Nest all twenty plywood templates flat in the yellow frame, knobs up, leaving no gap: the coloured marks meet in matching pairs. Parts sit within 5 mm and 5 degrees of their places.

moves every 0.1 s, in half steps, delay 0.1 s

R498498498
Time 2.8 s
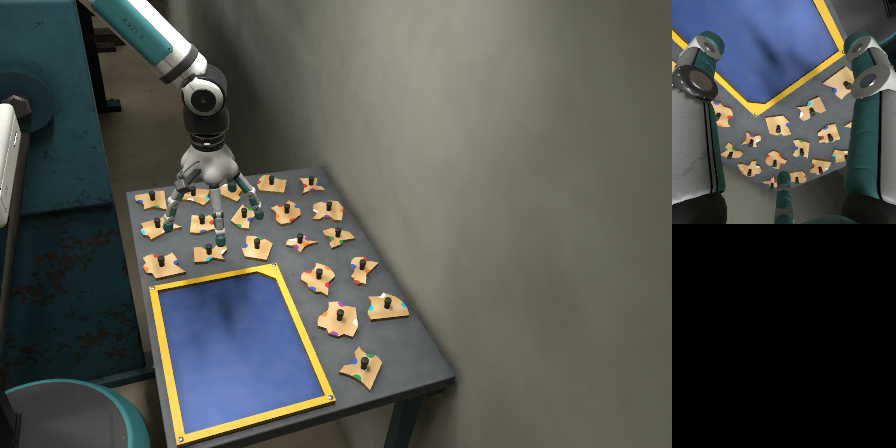C539 R454669466500600500465500594158t500410647i585472647m553573647r447573647l415472647e380536454

B503500500
B510500500
B520500500
B530500500
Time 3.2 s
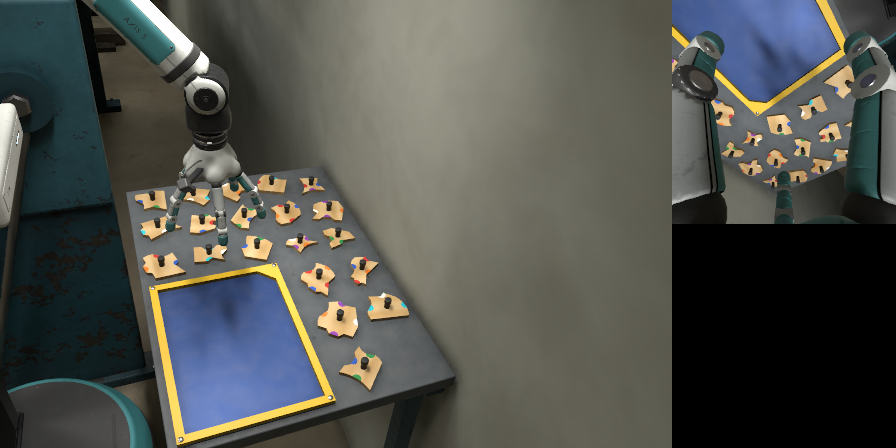C539 R456668466500600500465500594158t500410647i585472647m553573647r447573647l415472647e382536455

B538500499
B543500499
B546500500
B547500500
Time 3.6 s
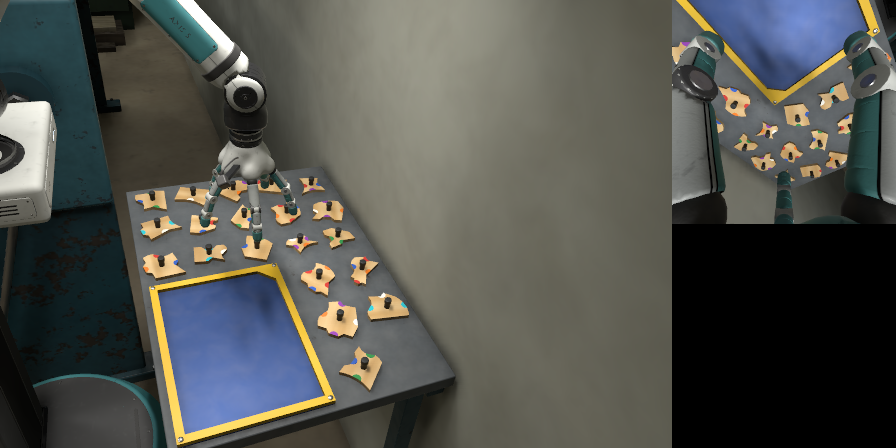C539 R472669472500600500466500594158t500410647i585472647m553573647r447573647l415472647e396536460

B545499499
B541499499
B535500500
B527500500
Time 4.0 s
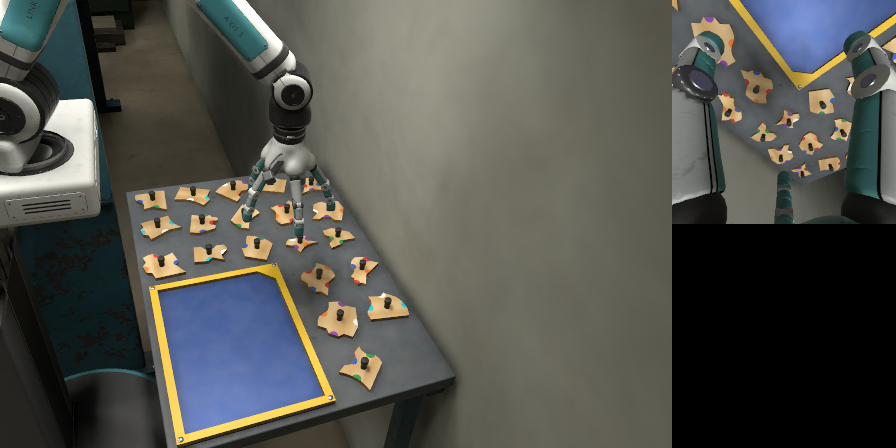C539 R490669478500600500466500594158t500410647i585472647m553573647r447573647l415472647e415536467

B517500500
B508500500
hold
hold
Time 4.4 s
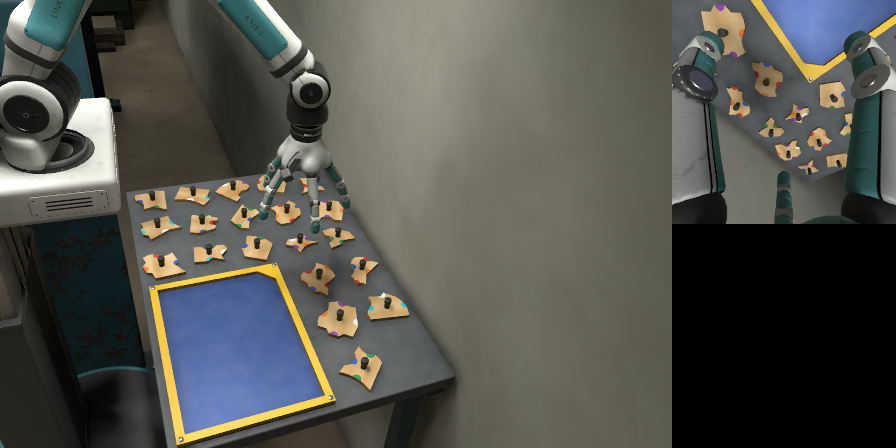C539 R496669480500600500466500594158t500410647i585472647m553573647r447573647l415472647e422536470

hold
hold
hold
hold
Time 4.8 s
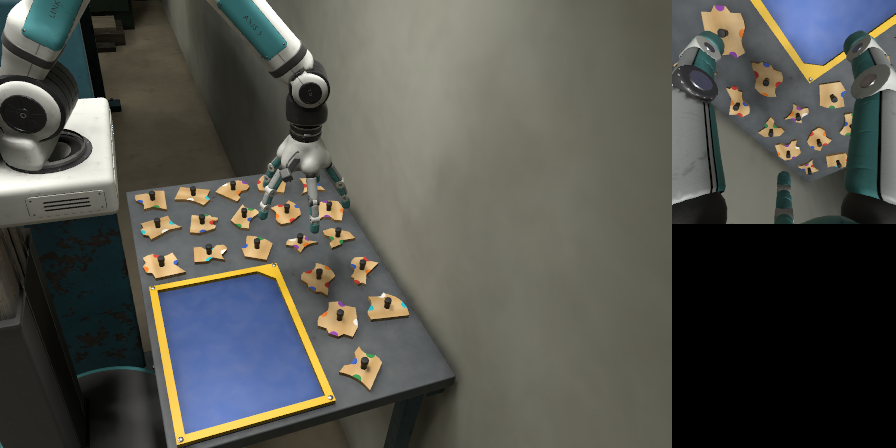C539 R496669480500600500466500594158t500410647i585472647m553573647r447573647l415472647e422536470

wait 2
R498492498e502494500
R498480498e502482500
R500468498e502470500
R498456498e500462500
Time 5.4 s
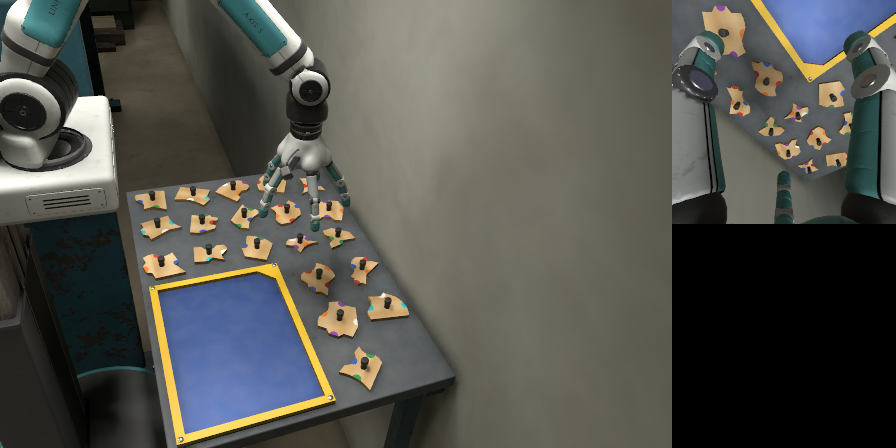C539 R496667480500600500466500594158t500410647i585472647m553573647r447573647l415472647e422534470

R498446498e494456500
R498448498e496456500
R498456498e500458500
R498460500e502460500
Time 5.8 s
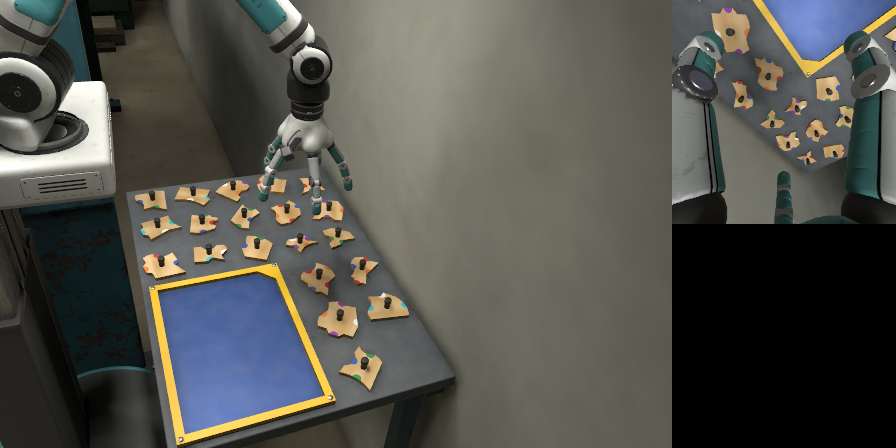C539 R496656480500600500466500594158t500410647i585472647m553573647r447573647l415472647e421525469

R498460500e502460500
R498458498e502460500
R498456498e500458500
R498456498e500458500
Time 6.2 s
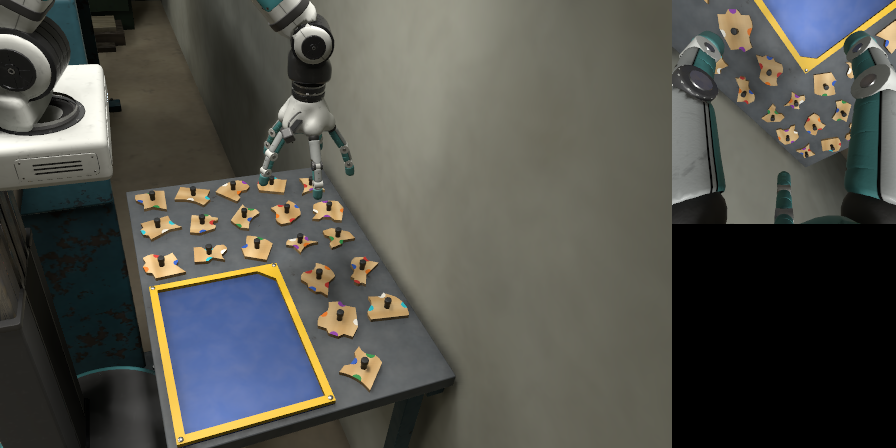C539 R496648481500600500466500594158t500410647i585472647m553573647r447573647l415472647e421516470

R498458498e502458500
R498458498e502458500
R498458498e502460500
R498466498e506462500
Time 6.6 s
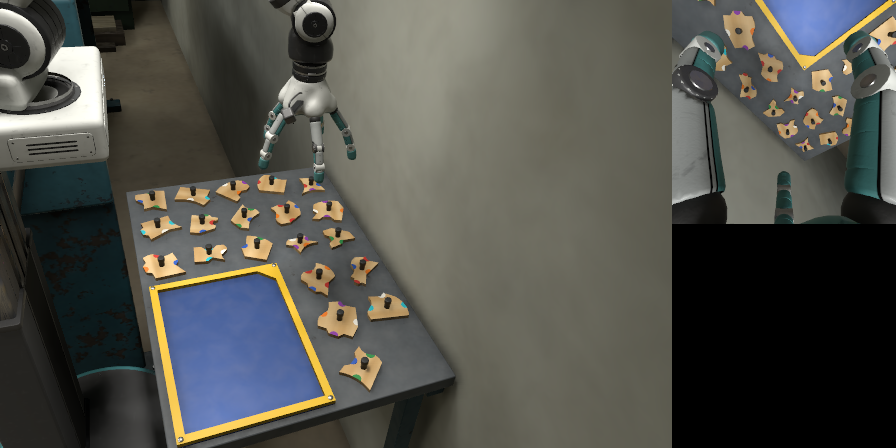C539 R496638481500600500466500594158t500410647i585472647m553573647r447573647l415472647e421507470

R498480498e508474501
hold
hold
hold
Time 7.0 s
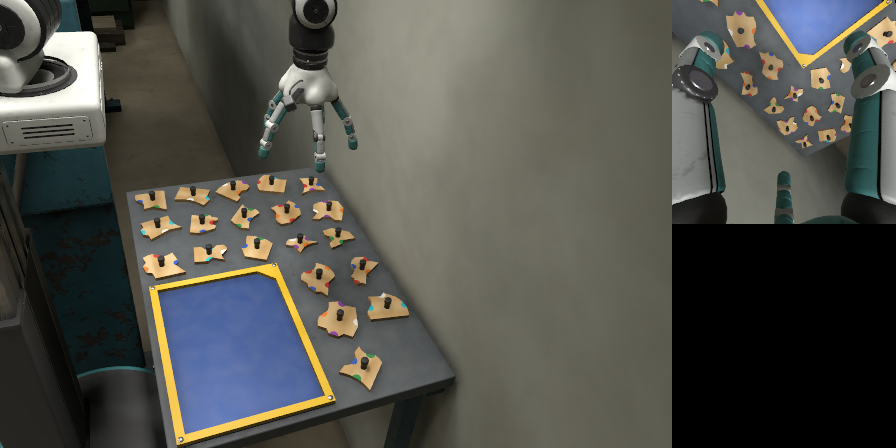C539 R496634481500600500466500594158t500410647i585472647m553573647r447573647l415472647e423501470

hold
hold
Rt500499500i501500500m501501500r499501500l499500500
Rt500493496i507498496m504506496r496506496l493498496
Rt500483490i516495491m510514491r490514491l484495491
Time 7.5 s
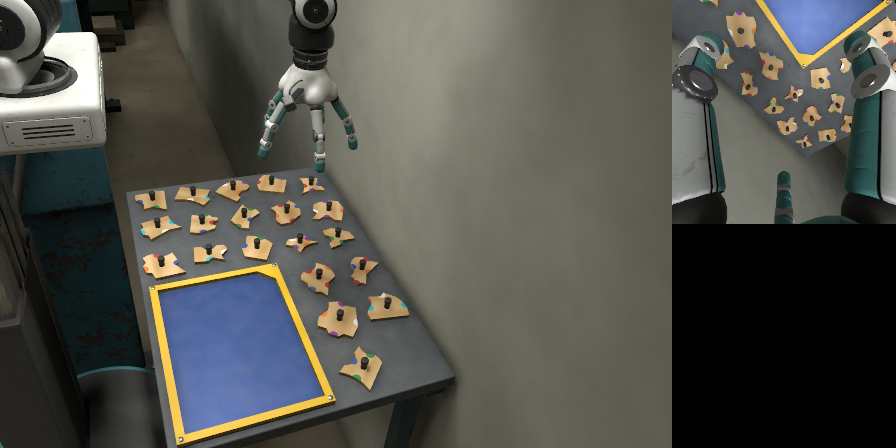C539 R496634481500600500466500594158t500410647i586472647m553573647r447573647l414472647e422502470

Rt500478484i523493485m514519485r486519485l477493485
Rt500480484i521493485m513517485r487517485l479493485
hold
hold
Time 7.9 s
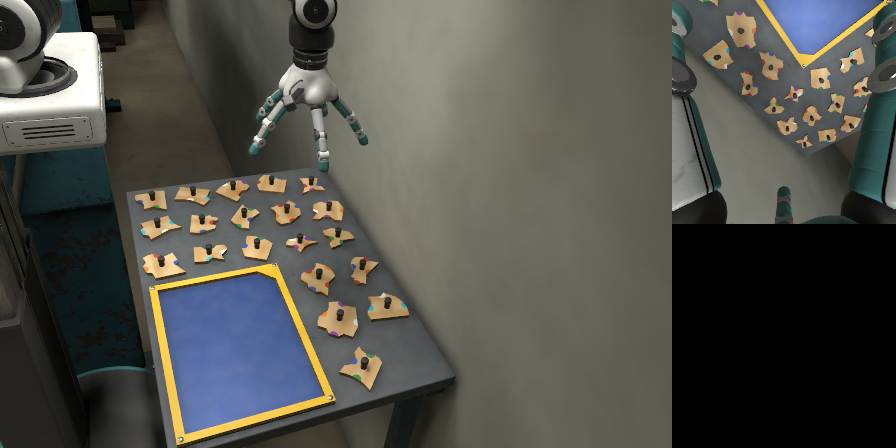C539 R496634481500600500466500594158t500388632i607465634m566591634r434591634l393465634e422502470

Rt500499499
hold
R502502494500504500500
R513516487500510504500
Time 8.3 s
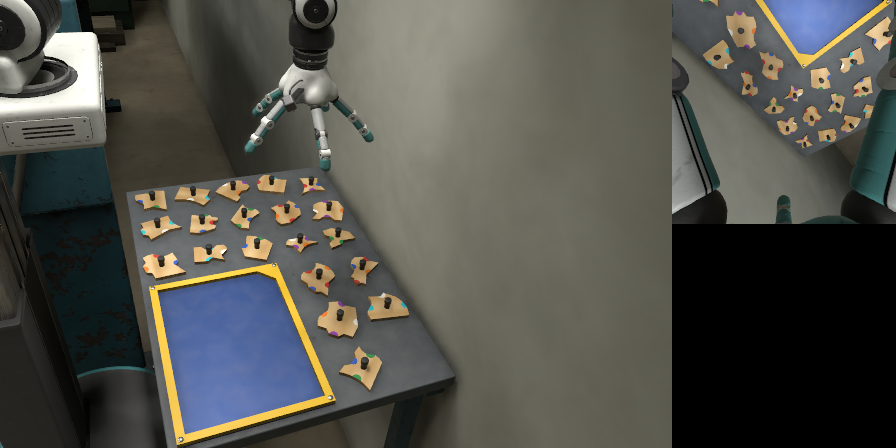C539 R496634480500600500466500594158t500383627i613463629m570595629r430595629l387463629e422502470

R526534478499522508500
R545556463497536512500
R557572454497544514500
R566580449495550516500
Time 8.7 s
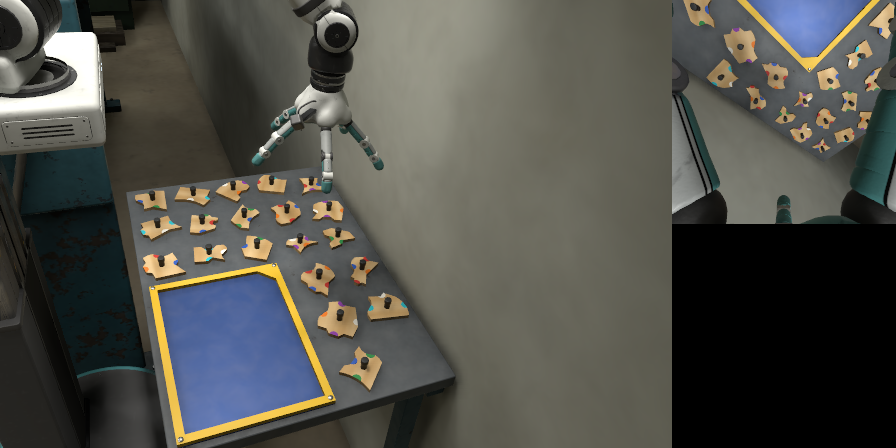C539 R503643475492600499486500599158t500383627i613463629m570595629r430595629l387463629e433508469

R566582445493552516500
R566584445493552516500
R564584446493552516500
R562580450491548515500
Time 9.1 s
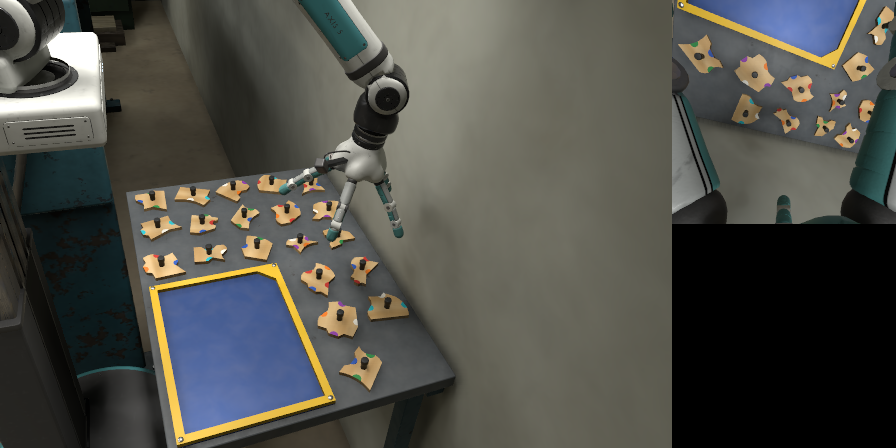C539 R518662463479598500525505597158t500383627i613463629m570595629r430595629l387463629e454528464

R553570456491542513500
R538550469493530510500
R524530480496520506500
hold
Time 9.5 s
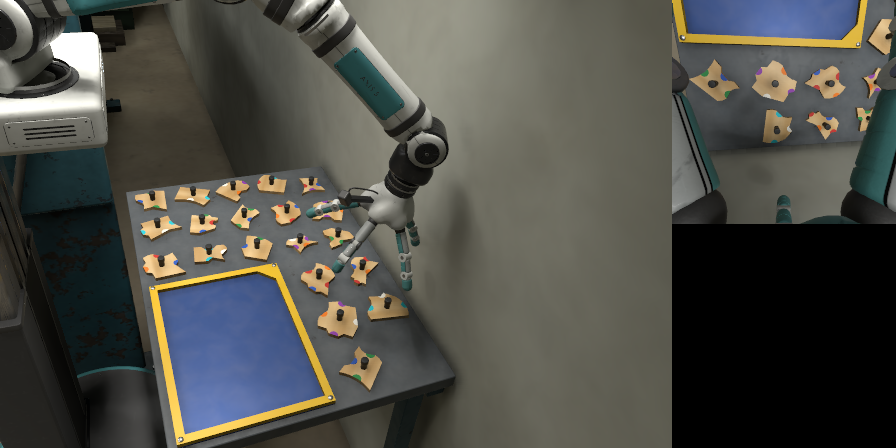C539 R529676455469595502550514586158t500383627i613463629m570595629r430595629l387463629e466552459

hold
hold
R498500500
R498500494498502500500
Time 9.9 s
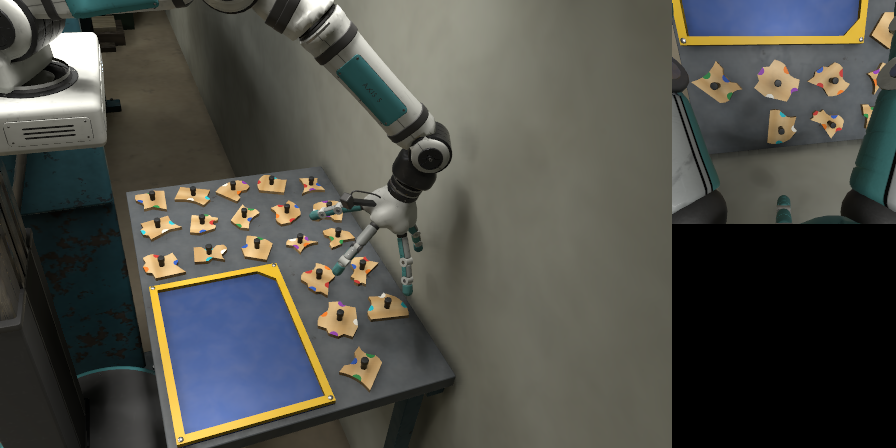C539 R529676454469595502552515584158t500383627i613463629m570595629r430595629l387463629e467555458

R499504480498510500500
R499508458496520500500
R499516432494532500500
R500520414492542501500
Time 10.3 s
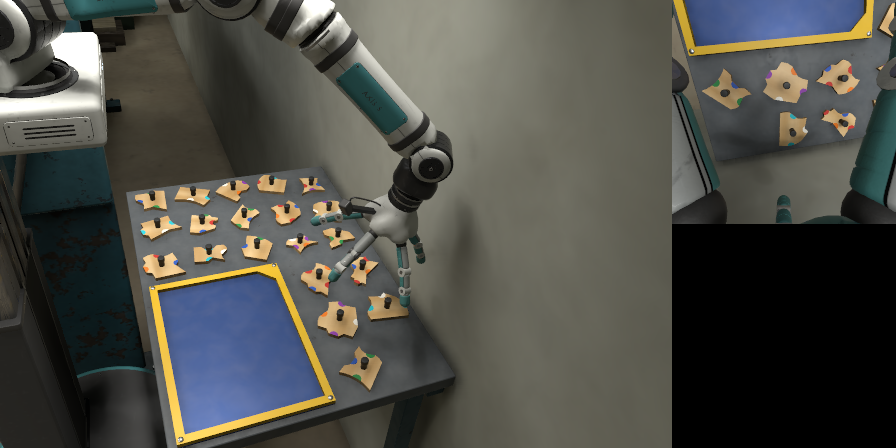C539 R530678448469595503561517578158t500383627i613463629m570595629r430595629l387463629e467557456

R499524406492546501500
R499524404490546501500
R499522406490546501500
R500520418492542501500
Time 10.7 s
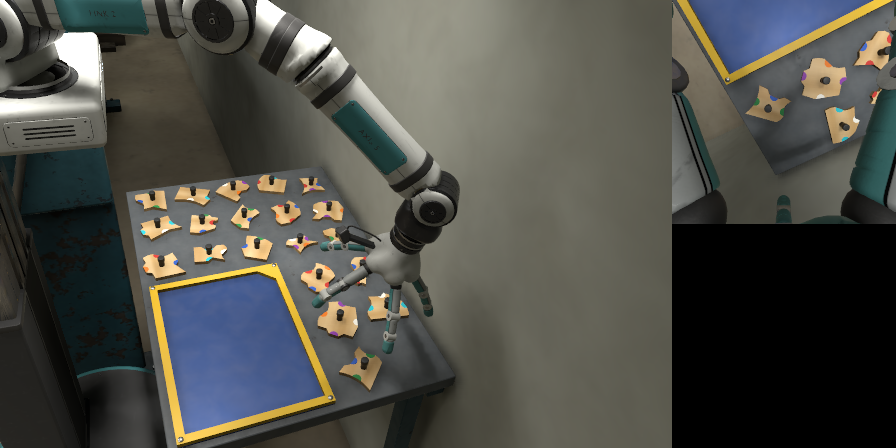C539 R530684428470595508583523551158t500383627i613463629m570595629r430595629l387463629e467565444

R498514442494530502500
R496508466494518500500
R497502486
hold
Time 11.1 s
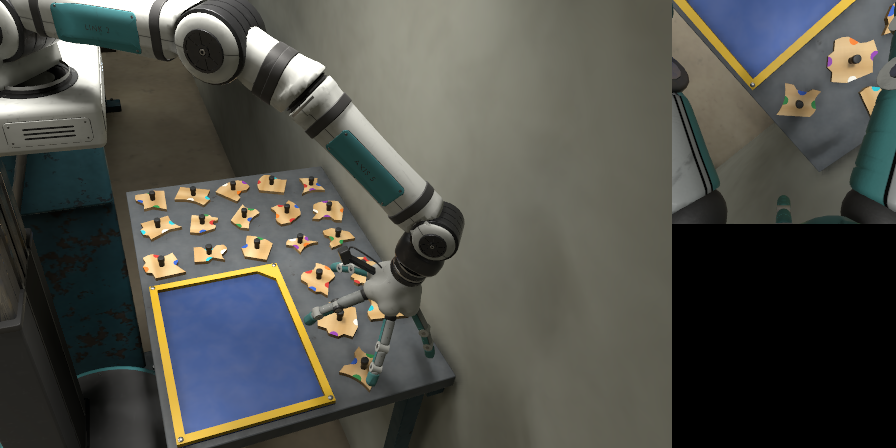C539 R530687416471595510591525532158t500383627i613463629m570595629r430595629l387463629e466572437

R498498502
hold
R495496508500498500500
R488496525502494502500
R480494551502490502500
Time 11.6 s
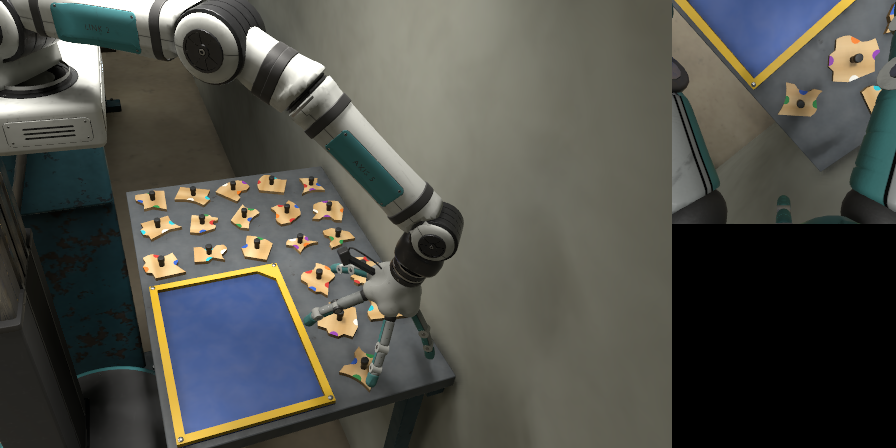C539 R530687416471595509591525533158t500383627i613463629m570595629r430595629l387463629e466572437

R468492582502484502500
R460488603502478500500
R456488615502474502500
R455488619502474504500
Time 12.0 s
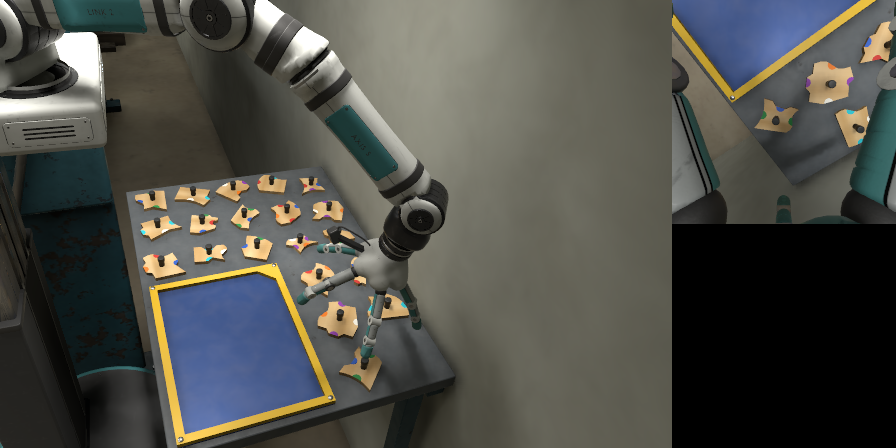C539 R524686432469595507586525544158t500383627i613463629m570595629r430595629l387463629e467561445

R455488621502474504500
R453488621502474502500
R453488619502474502500
R455488619500474504500
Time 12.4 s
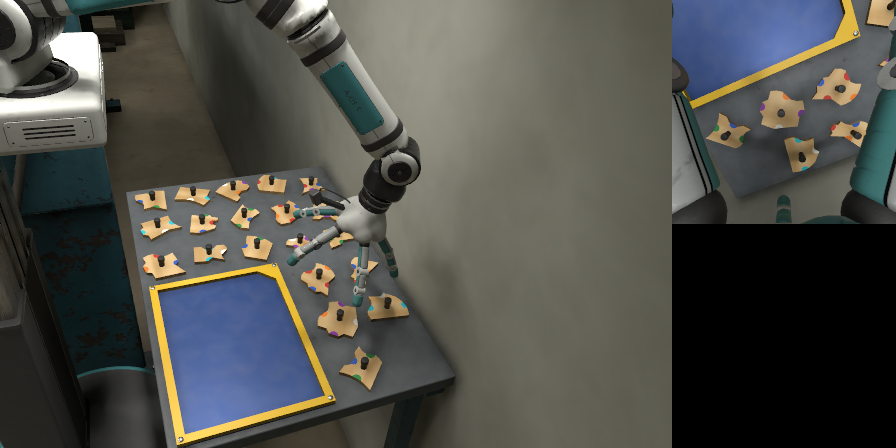C539 R515684459466594501575527560158t500383627i613463629m570595629r430595629l387463629e466551461

R455490619500474504500
R453490619500474504500
R453488619500474504500
R455490619500474504500
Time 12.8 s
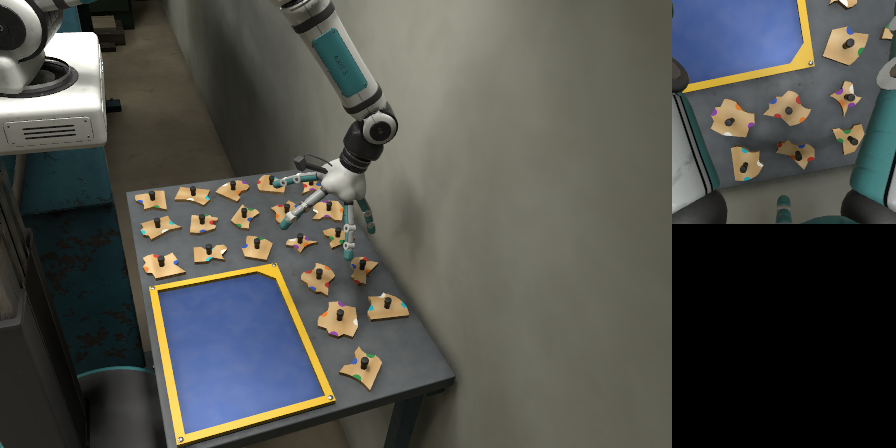C539 R505682485464593493561529574158t500383627i613463629m570595629r430595629l387463629e462545478

R455490617500474502500
R455490617500474502500
R455488617500474504500
R453490617498474504500
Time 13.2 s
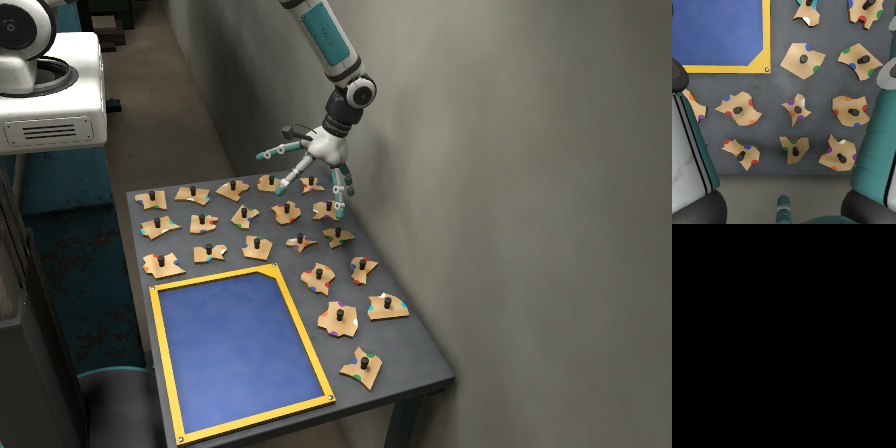C539 R495680511465592485544531584158t500383627i613463629m570595629r430595629l387463629e457544495

R455490617498474502500
R456490615500476502500
R456490609500476502500
R461492595500478502500
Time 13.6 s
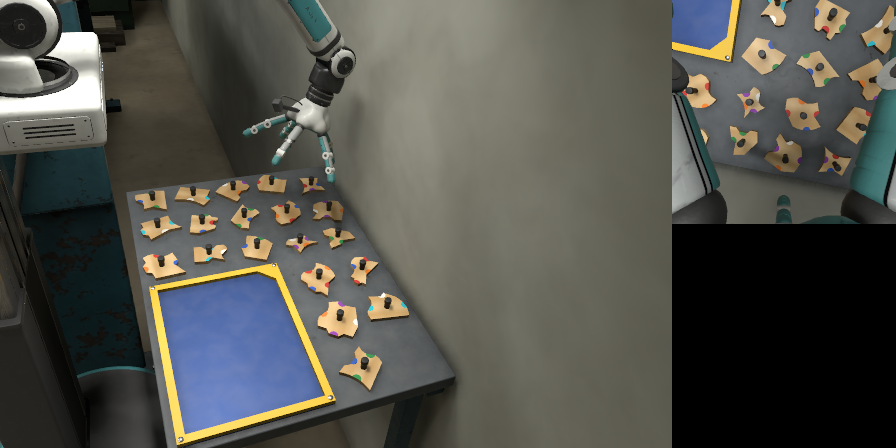C539 R486678537467591476526534590158t500383627i613463629m570595629r430595629l387463629e449546511

R471492570500484502500
R483494541502490502500
R493496516
hold
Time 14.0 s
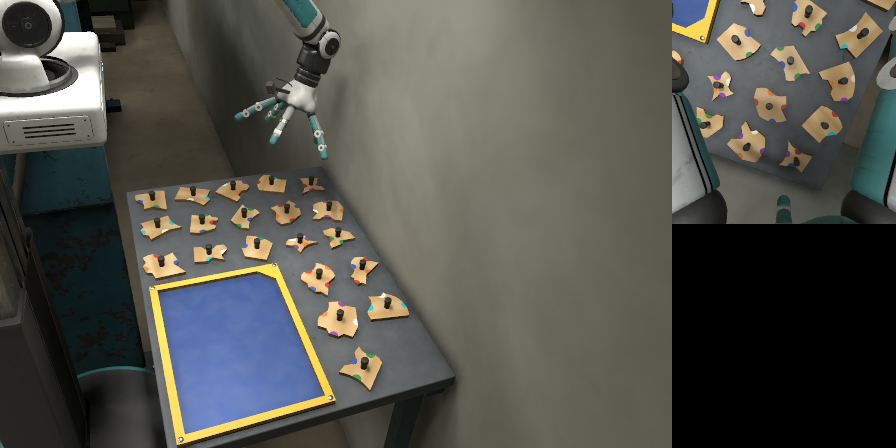C539 R480676553469591471514534593158t500383627i613463629m570595629r430595629l387463629e444550520

hold
hold
hold
R498496496
R498496494
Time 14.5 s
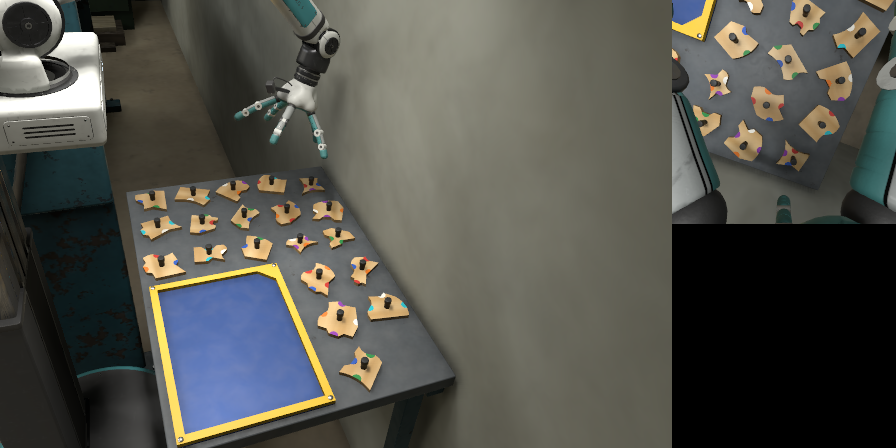C539 R479676554469591472514534593158t500383627i613463629m570595629r430595629l387463629e444550520

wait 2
R498498498
R496498498
R483498491498500500500
R461498483
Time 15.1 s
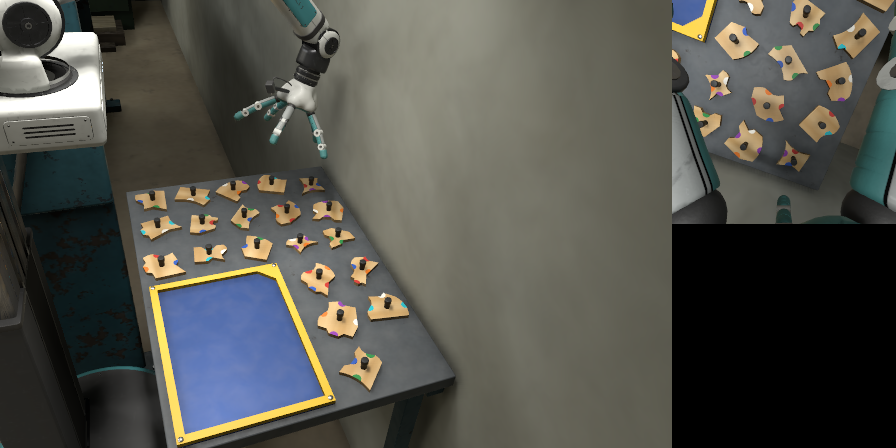C539 R479676553469591472514534593158t500383627i613463629m570595629r430595629l387463629e444550520

R430498473498498498500
R400496465
R383496457498496498500
R375498455496496496500
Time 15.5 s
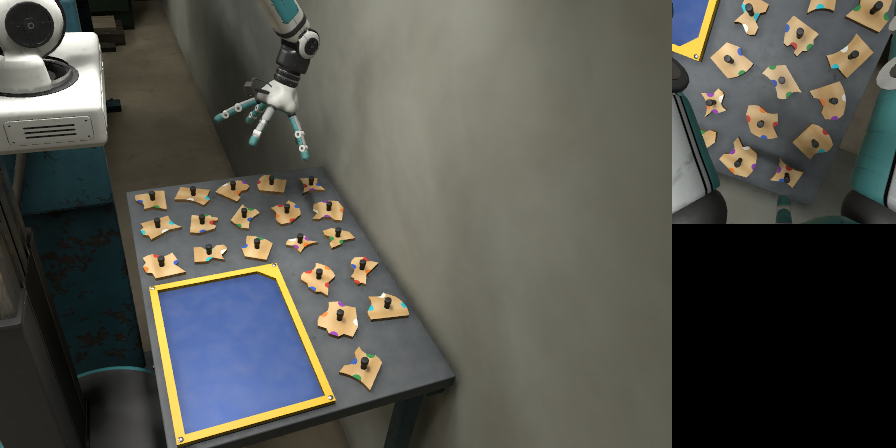C539 R465676548470591470513535593158t500383627i613463629m570595629r430595629l387463629e438541520

R373498453494496496500
R373498453494496496500
R373498453494494494500
R373498455494494494500
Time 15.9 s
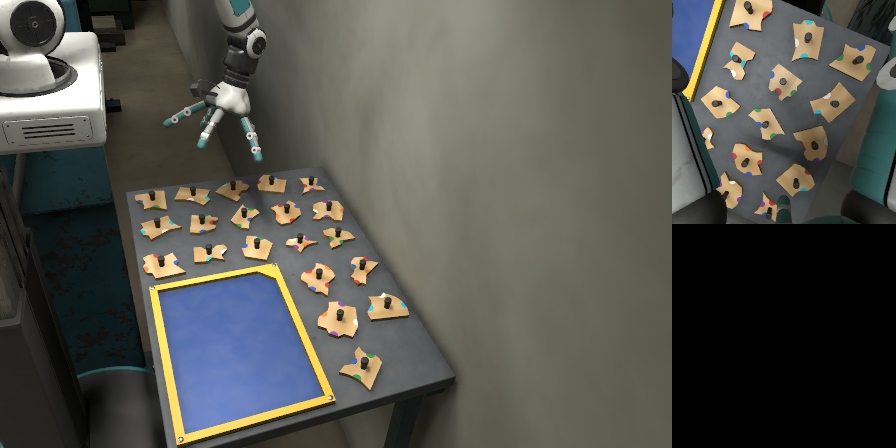C539 R438676539475591466512538592158t500383627i613463629m570595629r430595629l387463629e425529522

R377498455495494492500
R385498458495496490500
R408498465497496492500
R436498475496498496500
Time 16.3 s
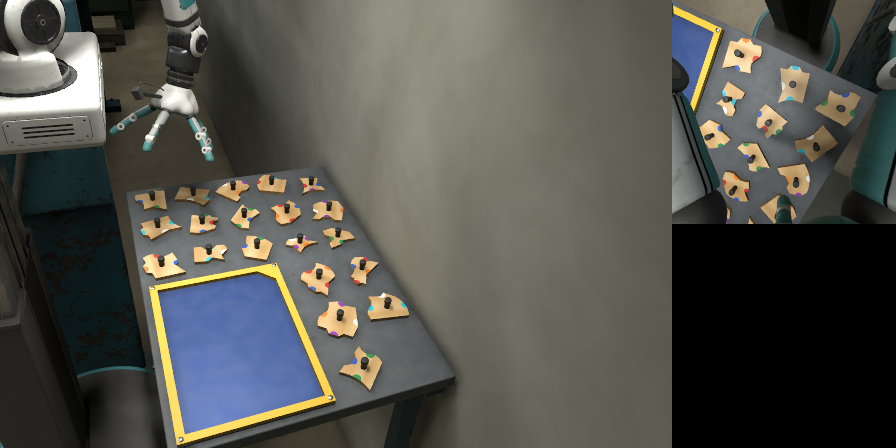C539 R412676529484591461511541591158t500383627i613463629m570595629r430595629l387463629e409522525

R467500486498498498500
R490500493
hold
hold
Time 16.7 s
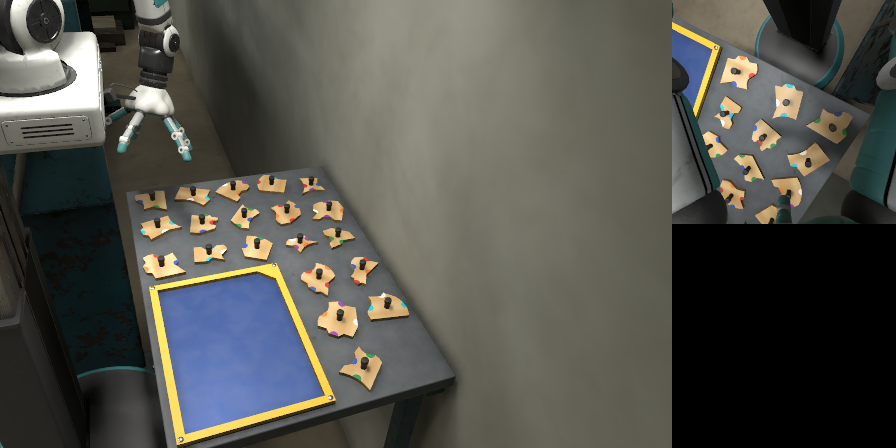C539 R403677526487591460510542590158t500383627i613463629m570595629r430595629l387463629e403521526

hold
hold
R506502504502498502500t500503502i497501502m498498502r502498502l503501502
R517506511506492506500t500506505i493502504m495494504r505494504l507502504
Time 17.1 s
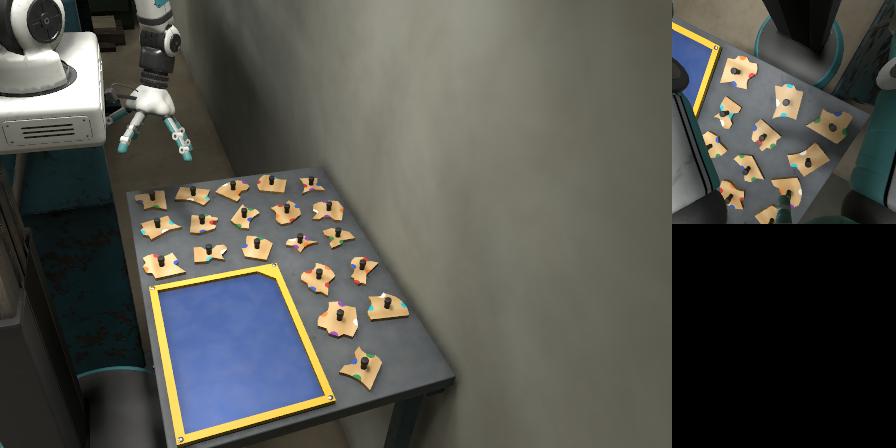C539 R403676526487591460510542590158t500383627i613463629m570595629r430595629l387463629e403521526

R531514518509484509500t500509508i490503506m493492506r507492506l510503506
R540520525513478511500t500511509i489504507m493491507r507491507l511504507
R546522531513474511500t500511508i489504507m494492507r506492507l511504507
R548522532515474509500t500511508i489504508m494491508r506491508l511504508
